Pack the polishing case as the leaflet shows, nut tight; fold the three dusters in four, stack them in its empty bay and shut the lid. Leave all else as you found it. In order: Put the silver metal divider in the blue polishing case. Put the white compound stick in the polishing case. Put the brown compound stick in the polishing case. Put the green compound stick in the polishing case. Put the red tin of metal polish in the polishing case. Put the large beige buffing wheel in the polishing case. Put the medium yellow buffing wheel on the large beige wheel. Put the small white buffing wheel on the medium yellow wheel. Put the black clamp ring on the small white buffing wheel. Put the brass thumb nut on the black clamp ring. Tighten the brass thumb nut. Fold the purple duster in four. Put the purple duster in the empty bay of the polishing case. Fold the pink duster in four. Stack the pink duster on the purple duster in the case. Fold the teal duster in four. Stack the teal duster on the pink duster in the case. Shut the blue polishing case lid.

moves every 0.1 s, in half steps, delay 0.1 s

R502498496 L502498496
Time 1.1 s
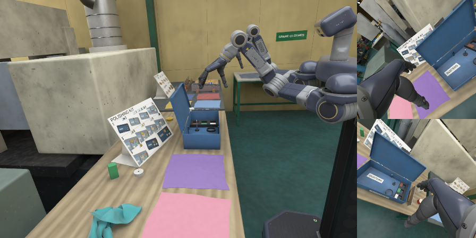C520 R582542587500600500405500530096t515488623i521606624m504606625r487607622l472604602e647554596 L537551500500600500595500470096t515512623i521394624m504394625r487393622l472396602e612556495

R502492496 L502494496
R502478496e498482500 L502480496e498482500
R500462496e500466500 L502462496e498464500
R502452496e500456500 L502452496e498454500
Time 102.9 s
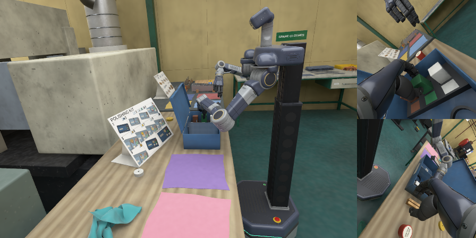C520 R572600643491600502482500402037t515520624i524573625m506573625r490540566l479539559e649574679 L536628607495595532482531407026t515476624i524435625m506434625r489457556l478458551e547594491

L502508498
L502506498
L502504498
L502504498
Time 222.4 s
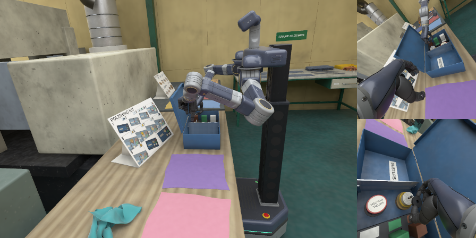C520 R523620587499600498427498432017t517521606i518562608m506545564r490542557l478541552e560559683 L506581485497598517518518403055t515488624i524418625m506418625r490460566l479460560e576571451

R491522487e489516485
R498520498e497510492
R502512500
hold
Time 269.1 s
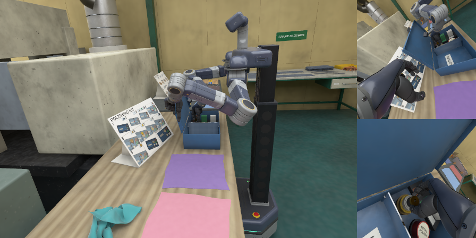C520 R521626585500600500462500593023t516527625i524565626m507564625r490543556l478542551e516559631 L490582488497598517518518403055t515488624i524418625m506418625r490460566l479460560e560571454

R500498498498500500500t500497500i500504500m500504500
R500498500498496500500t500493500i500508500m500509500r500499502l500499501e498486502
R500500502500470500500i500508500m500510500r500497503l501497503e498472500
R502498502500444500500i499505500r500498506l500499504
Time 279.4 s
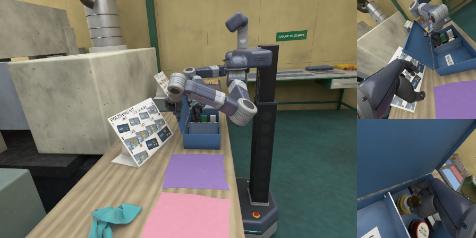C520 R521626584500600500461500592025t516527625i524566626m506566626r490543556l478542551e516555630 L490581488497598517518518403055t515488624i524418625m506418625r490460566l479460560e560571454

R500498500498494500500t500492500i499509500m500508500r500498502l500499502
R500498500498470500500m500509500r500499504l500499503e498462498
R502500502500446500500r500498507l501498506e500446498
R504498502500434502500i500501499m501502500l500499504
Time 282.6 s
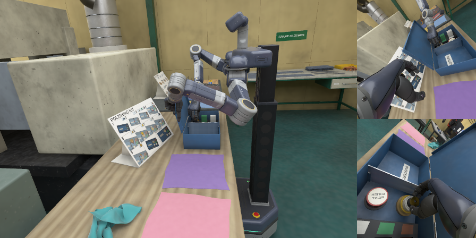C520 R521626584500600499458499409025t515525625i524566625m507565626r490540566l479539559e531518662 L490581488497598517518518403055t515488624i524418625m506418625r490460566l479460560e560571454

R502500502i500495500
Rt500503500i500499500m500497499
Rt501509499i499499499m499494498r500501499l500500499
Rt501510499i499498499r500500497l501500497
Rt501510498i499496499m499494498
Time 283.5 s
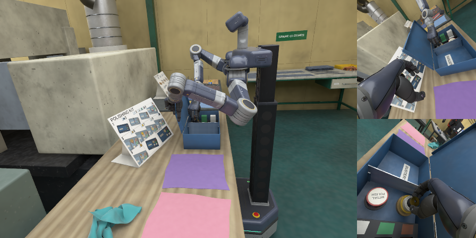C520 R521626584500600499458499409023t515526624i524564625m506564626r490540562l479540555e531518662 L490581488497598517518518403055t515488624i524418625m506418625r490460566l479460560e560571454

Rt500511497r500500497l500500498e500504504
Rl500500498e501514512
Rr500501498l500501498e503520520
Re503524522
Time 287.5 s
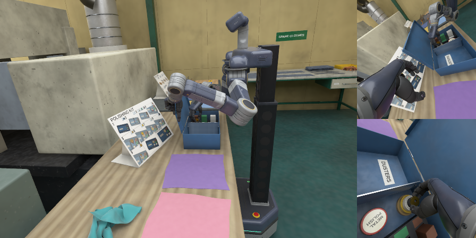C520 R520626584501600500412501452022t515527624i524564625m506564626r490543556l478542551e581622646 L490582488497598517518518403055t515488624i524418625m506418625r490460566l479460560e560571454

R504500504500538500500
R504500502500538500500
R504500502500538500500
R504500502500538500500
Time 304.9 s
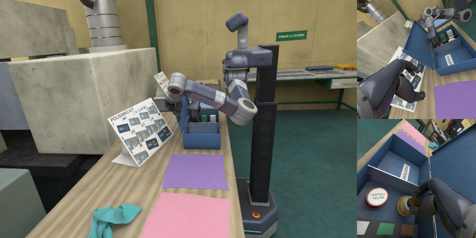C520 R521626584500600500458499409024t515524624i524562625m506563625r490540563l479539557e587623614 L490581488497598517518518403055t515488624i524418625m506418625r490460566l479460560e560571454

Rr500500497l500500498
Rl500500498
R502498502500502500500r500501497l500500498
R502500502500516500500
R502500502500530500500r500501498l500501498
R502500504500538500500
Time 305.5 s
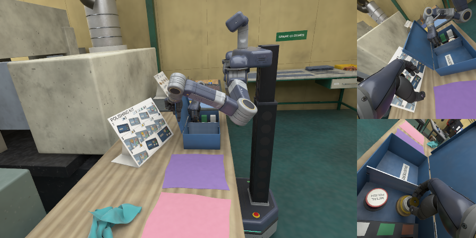C520 R520626584500600500454500411023t515524624i523562625m507563625r490540559l479540553e588623615 L490582488497598517518518403055t515488624i524418625m506418625r490460566l479460560e560571454

R502500504500538500500m499494498r500501498
R504500504500538500500
R504500504500540500500t501510498i499495498l500501499
R504500504500540500500t502512498i499494498m500492497r499501499
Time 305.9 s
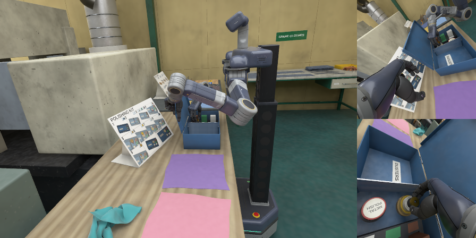C520 R520626584500600500431500428023t515525624i523562625m506563625r490541557l478541552e592624622 L490582488497598517518518403055t515488624i524418625m506418625r490460566l479460560e560571454

R504500504500538500500i499493498
R504500502500538500500r499502499
R504500502500538498500
R504500502500538498500r500501500
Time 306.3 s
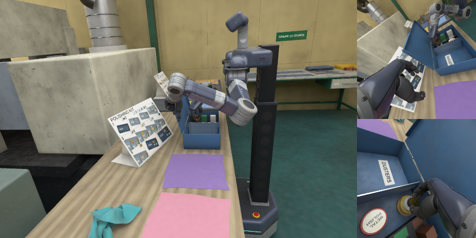C520 R520626584500600499413499451022t515526624i524562625m507563625r490542556l478542551e594624627 L490582488497598517518518403055t515488624i524418625m506418625r490460566l479460560e560571454

R504500502502538500500
R506500502502538500500
R506500502500540500500
R506500502500540498500
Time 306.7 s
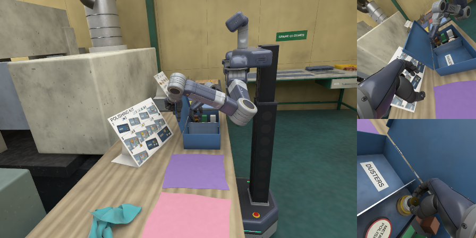C520 R520626584500600500402500478022t515526624i524562625m507563625r490543556l478542551e593624627 L490582488497598517518518403055t515488624i524418625m506418625r490460566l479460560e560571454

R506500502500538498500
R506500502500538498500
R506500502500538498500
R506500502502538498500
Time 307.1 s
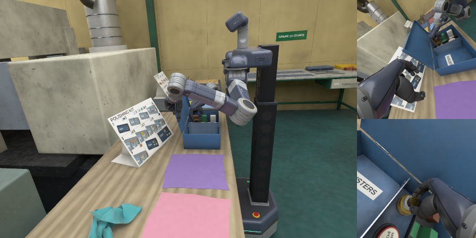C520 R520626584500600499400500507022t516526624i524563625m507563625r490543556l478542551e592624623 L490582488497598517518518403055t515488624i524418625m506418625r490460566l479460560e560571454

R506500502502538498500
R508500503500538500500
R508500503500538500500
R506500500500538498500
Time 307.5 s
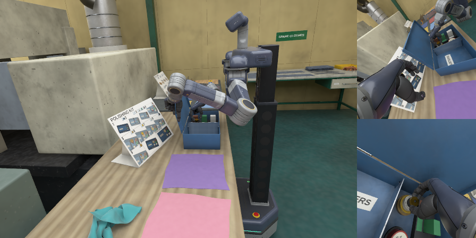C520 R520626584499600499406500535022t516526624i524563625m507563625r490543556l478542551e591623617 L490582488497598517518518403055t515488624i524418625m506418625r490460566l479460560e560571454

R506500500500540498500
R508500501500540498500e497490456
R508500501500538498500
R508500501500538498500
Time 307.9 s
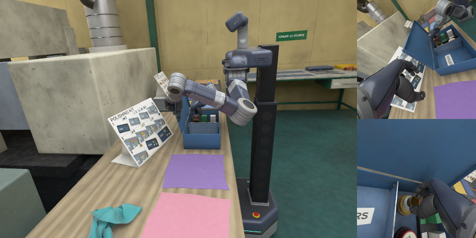C520 R520626584499600499421500561022t516526624i524563625m507563625r490543556l478542551e590622609 L490582488497598517518518403055t515488624i524418625m506418625r490460566l479460560e560571454

R506500500500538498500e505482446
R506500500500538498500e518474435
R508500499500538498500e518470435
R508500499500538498500t499511497e512468439
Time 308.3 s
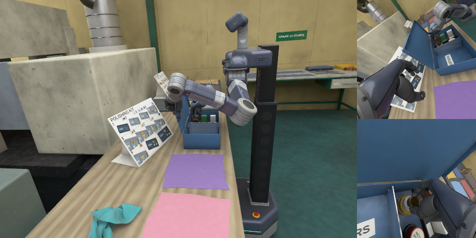C520 R520626585499600499441500581022t516526624i524563625m507563625r490543556l478542551e592618598 L490581488497598517518518403055t515488624i524418625m506418625r490460566l479460560e560571454

R508500499500538496500e510466441
R508500499500538498500e506464442
R508500499500540498500e503462446
R508500499500538498500e499458448
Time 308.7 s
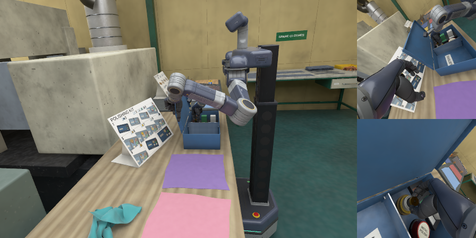C520 R520626585499600500467500594022t516526624i524563625m507563625r490543556l478542551e594611586 L490582488497598517518518403055t515488624i524418625m506418625r490460566l479460560e560571454

R508500499498536498500e499460452
R508500499498522498500e498474470
hold
hold
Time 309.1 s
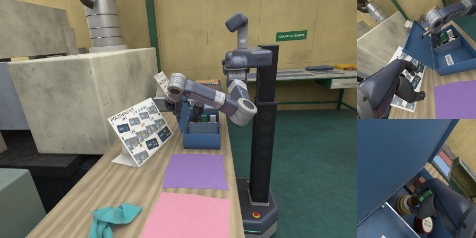C520 R521626585499600500490500600022t516526624i524563625m507563625r490543556l478542551e594604577 L490582488497598517518518403055t515488624i524418625m506418625r490460566l479460560e560571454

hold
R506500496t500505499i499496499m500496499
R504500496t500501500i500499500m500501500e503488486
Rt500498500i500501500m500502500e505484482
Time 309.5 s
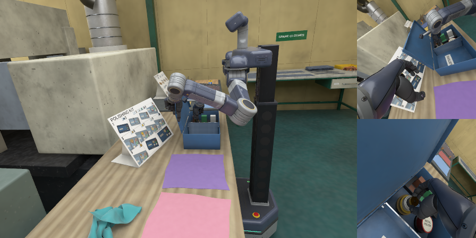C520 R521626585499600500491500600023t516526624i524563626m507563625r490543556l478542551e594604577 L490582488497598517518518403055t515488624i524418625m506418625r490460566l479460560e560571454

R502500496t500497500i500503500m500503500
Rt500496500i500503500m500503500
R502500498500496500500t500492500i500509499m500509499r500499502l500499501
R502500500500472500500t499495500i499511499m500511499r500500504l500499503e519510513
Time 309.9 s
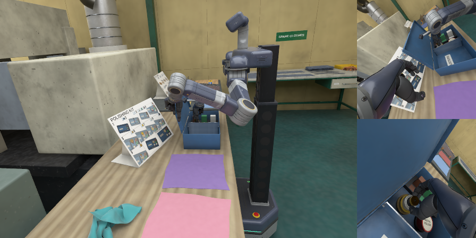C520 R520626584500600500490500600029t516523624i524567626m507567626r490543556l478542551e594602575 L490581488497598517518518403055t515488624i524418625m506418625r490460566l479460560e560571454

R502500502498446500500t499497500i499508499m500508499r500499504
R504498502498432500500i500502500m500502500r500497504l501499505
R504498502500430500500r500497504e513554573
R502498502500432500500r500499504l500500503e494560590
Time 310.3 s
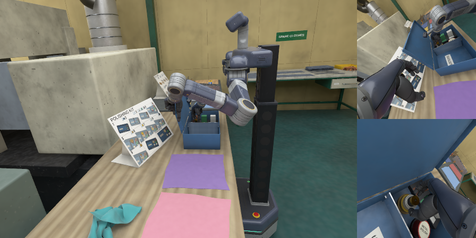C520 R521626584500600499458501591044t515518624i523576625m507577625r490542560l478540554e600608582 L490582488497598517518518403055t515488624i524418625m506418625r490460566l479460560e560571454

R500500502500432502500r500501503l500500502e480556597
R500500502500432502500r500500502e474548601
R502498502500432500500r500500502e472538598
R504498502498432500500l501500501e474526591
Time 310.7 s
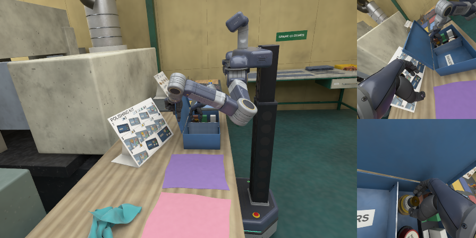C520 R520626584500600500418500557042t515518624i524575625m507575625r490541564l478540558e597620603 L490582488497598517518518403055t515488624i524418625m506418625r490460566l479460560e560571454

R504500502498432500500e481518583
R504500500498432500500
R502500500498432500500l500499501
R502498500500432500500
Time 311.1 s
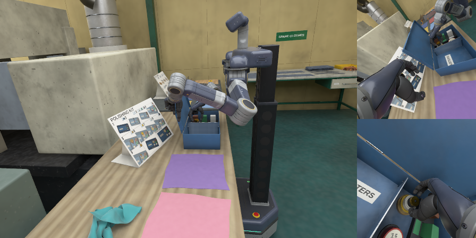C520 R521626584500600500400500509042t515518624i524575625m507575625r490540566l479540559e593624621 L490581488497598517518518403055t515488624i524418625m506418625r490460566l479460560e560571454

R502498502500432500500
R502498502498430502500
R502500502498430502500
R502500502498432500500
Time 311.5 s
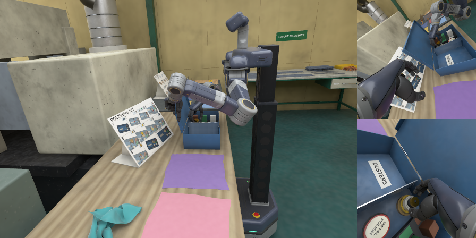C520 R521625584500600500409500457042t515518624i524575625m507575625r490540566l478539560e594624626 L490582488497598517518518403055t515488624i524418625m506418625r490460566l479460560e560571454

R502500500500432500500
R502498500500430500500
R502498502500436500500
R502498502498460502500
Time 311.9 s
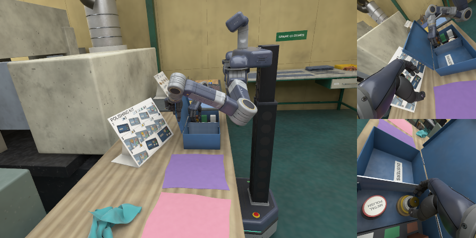C520 R521626584501600500443500418042t515518624i524575625m507575625r490540566l478539560e589624618 L490581488497598517518518403055t515488624i524418625m506418625r490460566l479460560e560571454

hold
R504500502500498500500
hold
Rt500504500i500496500m500496500
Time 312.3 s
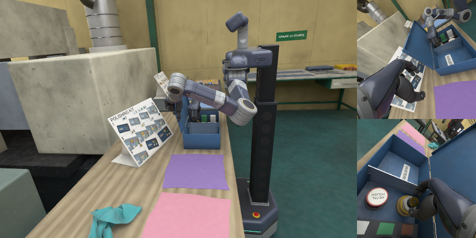C520 R521625584500600499458499409042t515518624i524575625m507575625r490540566l478539560e586623615 L490581488497598517518518403055t515488624i524418625m506418625r490460566l479460560e560571454

Rt500505500m500495500
Ri500495500
Rt500504500i500496500m500495500
Rt500504500i500496500m500495500
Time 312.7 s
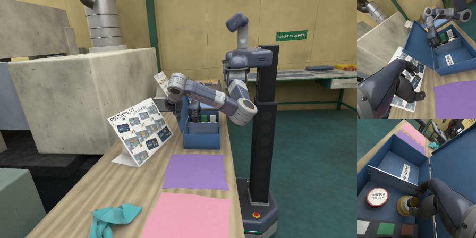C520 R521626584500600499458500409034t515522624i524571625m507571625r490540566l478539560e586623615 L490582488497598517518518403055t515488624i524418625m506418625r490460566l479460560e560571454

Ri500496500
Rt500504500i500496500m500495500
Rt500499500i500496500m500495500
Ri500496500m500498500
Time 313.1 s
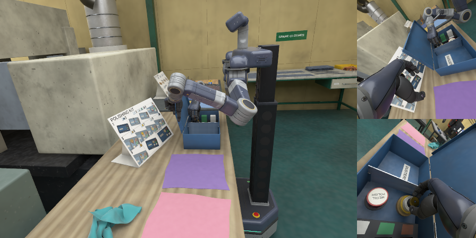C520 R521625584500600499458500409026t515525625i524566625m507566625r490540566l478539560e586623615 L490581488497598517518518403055t515488624i524418625m506418625r490460566l479460560e560571454

Ri500495500m500501500
Ri500495500
Rt500503500i499499500m499498500
Rt500508499i499498499m499495499r500500499l501500499
Rr500500497l501500497
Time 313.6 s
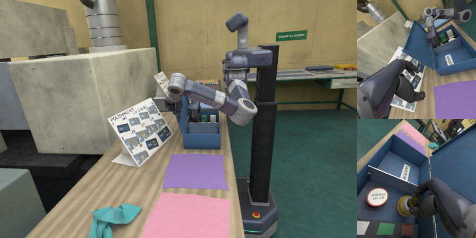C520 R521625584500600499458499409026t515524625i524562626m507566626r490540566l478539560e586623615 L490582488497598517518518403055t515488624i524418625m506418625r490460566l479460560e560571454

Rt500507498i499497498m500496498
Rt501508498i499496499m500495498r500500497
Rt501509498i499495499r500500497l501501497
hold
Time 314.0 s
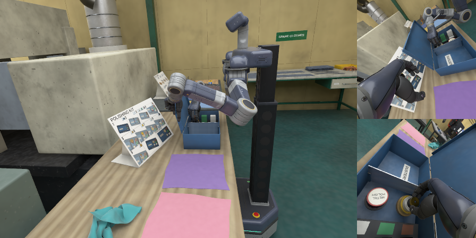C520 R521626584500600499458500409023t515526624i524563625m506564625r490540563l479539557e586623615 L490582488497598517518518403055t515488624i524418625m506418625r490460566l479460560e560571454

Rr500500497
R502498502500502500500t500509498r500501497l500500498
R502500502500516500500
R502500502500532500500r500501497l500500498
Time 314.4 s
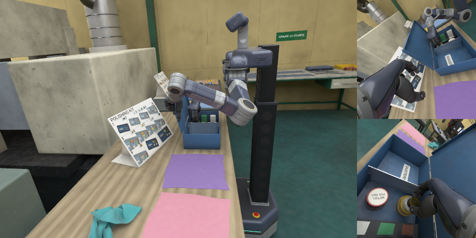C520 R521626584500600499456500410023t515526624i524562625m506564625r490541559l479540554e586623615 L490582488497598517518518403055t515488624i524418625m506418625r490460566l479460560e560571454

R502500502500538500500
R502500504500538500500
R502500504500538500500t501509498r500501499l500501499
R502500504500538500500
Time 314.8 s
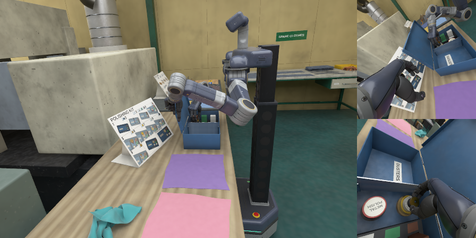C520 R521626584500600499433500426023t515526624i524563626m506565625r490541557l479540552e591624621 L490581488497598517518518403055t515488624i524418625m506418625r490460566l479460560e560571454

R502500504502538500500t501511498i499494498m500493498
R502500504502538500500t501512497m500492497r499501499l500501499
R504500504500538500500t501513497i499493498
R504500504500538500500
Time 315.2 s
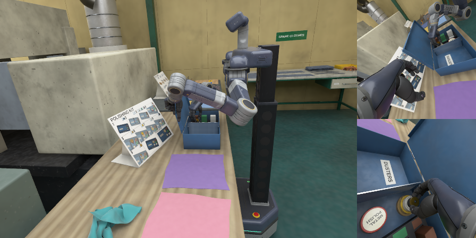C520 R520626584500600500415500448022t515527624i524563625m506565626r490542556l478541551e593624625 L490582488497598517518518403055t515488624i524418625m506418625r490460566l479460560e560571454

R504500504500538500500
R504500502500538500500r500501500
R504500502500540500500
R504500502502540498500
